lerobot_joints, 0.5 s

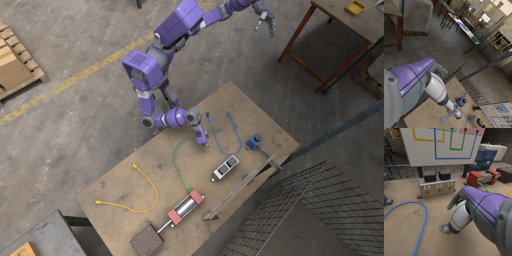R joints 32 20 -18 120 -6 -90 82, 510 -198 83, 38 28 -88, 60 -80 0, 30, tips 15 16 125, 15 77 126, 6 44 74, -10 41 66. L joints 84 73 -9 103 89 -91 94, 466 351 514, 43 -78 -45, -73 -60 33, 96, tips 15 12 123, 21 -106 124, 4 -106 125, -13 -107 122. Torso joints 479. Base. Camera 628 -703 1404, -17 36 -92, 83 56 6
{"right_j1.pos": 31.6, "right_j2.pos": 20.3, "right_j3.pos": -17.6, "right_j4.pos": 120.0, "right_j5.pos": -6.3, "right_j6.pos": -90.3, "right_j7.pos": 82.2, "right_grip.pos": 31, "right_thumb_x.pos": 14.7, "right_thumb_y.pos": 16.1, "right_thumb_z.pos": 124.8, "right_index_x.pos": 14.9, "right_index_y.pos": 77.4, "right_index_z.pos": 125.6, "right_middle_x.pos": 6.5, "right_middle_y.pos": 43.9, "right_middle_z.pos": 74.2, "right_ring_x.pos": -10.0, "right_ring_y.pos": 40.5, "right_ring_z.pos": 65.6, "left_j1.pos": 83.8, "left_j2.pos": 73.0, "left_j3.pos": -8.6, "left_j4.pos": 102.9, "left_j5.pos": 88.7, "left_j6.pos": -90.9, "left_j7.pos": 94.2, "left_grip.pos": 100, "left_thumb_x.pos": 15.0, "left_thumb_y.pos": 12.0, "left_thumb_z.pos": 123.1, "left_index_x.pos": 21.1, "left_index_y.pos": -105.6, "left_index_z.pos": 124.2, "left_middle_x.pos": 4.0, "left_middle_y.pos": -106.2, "left_middle_z.pos": 125.3, "left_ring_x.pos": -12.6, "left_ring_y.pos": -106.9, "left_ring_z.pos": 121.5, "t1.pos": 479.1, "forward.pos": 0.0, "left.pos": 0.0, "turn_left.pos": 0.0}

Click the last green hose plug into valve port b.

{"right_j1.pos": 31.9, "right_j2.pos": 17.2, "right_j3.pos": -27.8, "right_j4.pos": 117.1, "right_j5.pos": -2.8, "right_j6.pos": -80.7, "right_j7.pos": 75.6, "right_grip.pos": 31, "right_thumb_x.pos": 15.0, "right_thumb_y.pos": 15.9, "right_thumb_z.pos": 124.7, "right_index_x.pos": 14.6, "right_index_y.pos": 77.4, "right_index_z.pos": 125.8, "right_middle_x.pos": 6.5, "right_middle_y.pos": 43.9, "right_middle_z.pos": 74.3, "right_ring_x.pos": -10.0, "right_ring_y.pos": 40.3, "right_ring_z.pos": 65.5, "left_j1.pos": 83.6, "left_j2.pos": 73.1, "left_j3.pos": -8.5, "left_j4.pos": 102.9, "left_j5.pos": 88.7, "left_j6.pos": -90.8, "left_j7.pos": 94.2, "left_grip.pos": 100, "left_thumb_x.pos": 15.0, "left_thumb_y.pos": 12.0, "left_thumb_z.pos": 123.1, "left_index_x.pos": 21.1, "left_index_y.pos": -105.6, "left_index_z.pos": 124.2, "left_middle_x.pos": 3.9, "left_middle_y.pos": -106.2, "left_middle_z.pos": 125.3, "left_ring_x.pos": -12.6, "left_ring_y.pos": -106.9, "left_ring_z.pos": 121.5, "t1.pos": 479.6, "forward.pos": 0.1, "left.pos": 0.0, "turn_left.pos": 0.0}
